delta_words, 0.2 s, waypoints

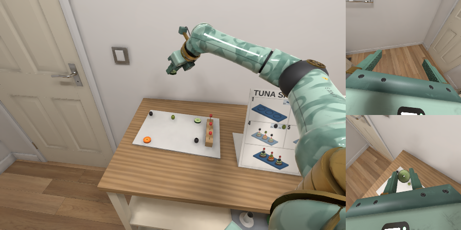R -1 262 651, -45 71 54, 76 -2 66, 32. L -589 215 -266, -81 43 40, 49 12 86, 110. Base. Head -38 38. Camera 539, 0 61 79, 100 0 0

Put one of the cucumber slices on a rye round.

R right 1 tipaway 0 close 3 L right 1 tipaway 0 B485483500
